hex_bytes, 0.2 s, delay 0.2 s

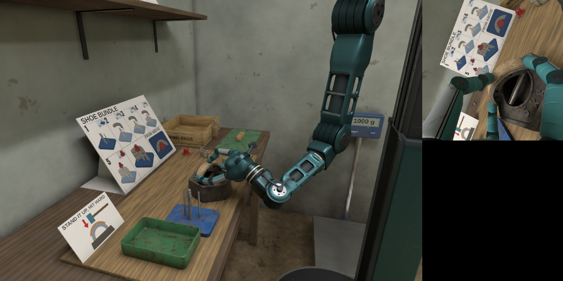R -7 380 812, -73 19 65, 14 98 -14, 71, tips 0 -6 151, 54 31 154, -54 31 154. Base. Camera 501, -1 35 94, 100 2 0

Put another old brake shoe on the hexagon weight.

8008008008008008006138006BB8549768E08056898E1805800800800
